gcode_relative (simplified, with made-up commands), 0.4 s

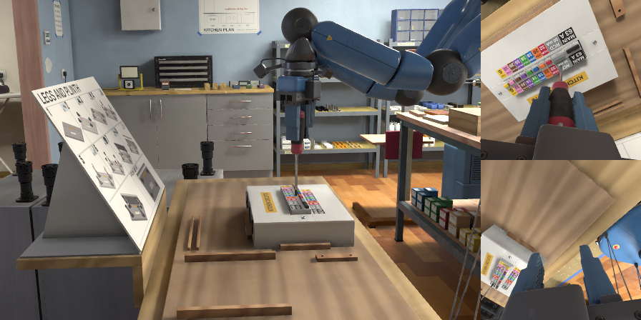R 580 -214 199, 12 34 -93, -69 -64 -33, 46. L 661 213 231, 2 0 -100, 64 76 1, 27. Base. Camera 835 1351 414, -4 -98 -20, -100 5 -1

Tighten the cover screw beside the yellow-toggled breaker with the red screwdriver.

T2 G91 G1 X-0.4 Y-99.2 Z1.6 A0.3 B0.9 C-4.0 S0.0
